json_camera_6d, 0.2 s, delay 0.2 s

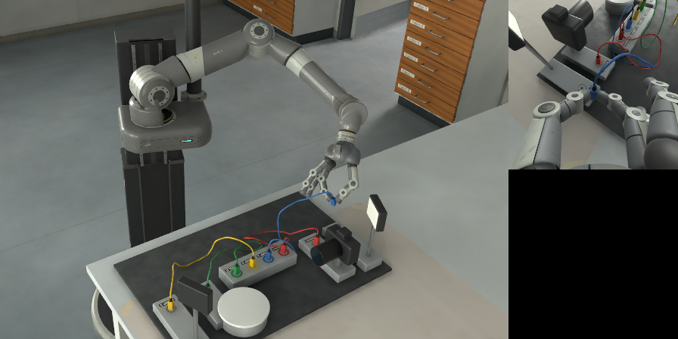R 254 82 1927, -22 97 -14, -92 -16 37, 8, tips 0 -16 175, 30 95 176, 0 15 178, -30 94 176. Base. Camera 1285, 4 -82 -57
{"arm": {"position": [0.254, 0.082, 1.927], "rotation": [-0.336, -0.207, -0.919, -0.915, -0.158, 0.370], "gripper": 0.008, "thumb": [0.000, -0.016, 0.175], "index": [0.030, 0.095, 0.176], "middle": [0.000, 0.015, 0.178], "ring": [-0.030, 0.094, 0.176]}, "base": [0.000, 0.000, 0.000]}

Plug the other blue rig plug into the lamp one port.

{"arm": {"position": [0.273, 0.122, 1.917], "rotation": [-0.154, -0.383, -0.911, -0.936, -0.238, 0.258], "gripper": 0.000, "thumb": [0.000, -0.003, 0.169], "index": [0.030, 0.095, 0.176], "middle": [0.000, -0.006, 0.169], "ring": [-0.030, 0.095, 0.176]}, "base": [0.000, 0.000, 0.000]}
